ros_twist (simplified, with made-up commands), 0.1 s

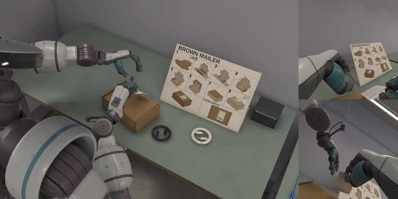R 657 -11 978, 89 3 -45, 45 1 89, 0, tips 22 50 152, 30 66 154, 6 68 153. L 772 45 974, 17 -61 -77, -94 14 -32, 37, tips 21 -29 153, 29 -87 154, 6 -87 154. Base. Camera -244 -621 2053, 60 34 -72, 53 -85 3

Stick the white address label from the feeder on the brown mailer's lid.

right_twist: {linear: {x: 0.000, y: 0.000, z: 0.000}, angular: {x: 0.00, y: 0.00, z: 0.00}}
right_gripper: {position: 0.000}
right_thumb: {thumb_x: 0.000, thumb_y: 0.000, thumb_z: 0.000}
right_index: {index_x: 0.000, index_y: 0.000, index_z: 0.000}
right_middle: {middle_x: 0.000, middle_y: 0.000, middle_z: 0.000}
left_twist: {linear: {x: 0.000, y: 0.000, z: 0.000}, angular: {x: 0.00, y: 0.00, z: 0.00}}
left_gripper: {position: 0.037}
left_thumb: {thumb_x: 0.000, thumb_y: 0.000, thumb_z: 0.000}
left_index: {index_x: 0.000, index_y: 0.000, index_z: 0.000}
left_middle: {middle_x: 0.000, middle_y: 0.000, middle_z: 0.000}
cmd_vel: {linear: {x: 0.000, y: 0.000}, angular: {z: 0.00}}
